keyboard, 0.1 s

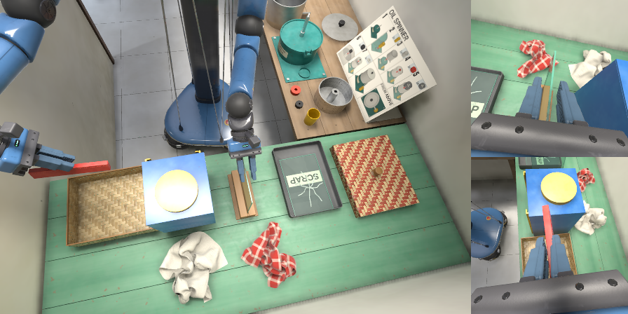R -388 618 215, 66 75 -1, 21 -20 -96, 11. L 76 780 235, 16 62 -77, -98 0 -20, 26. Base. Camera 1805, 4 93 36, 100 -5 0

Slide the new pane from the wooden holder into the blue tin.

R> x11
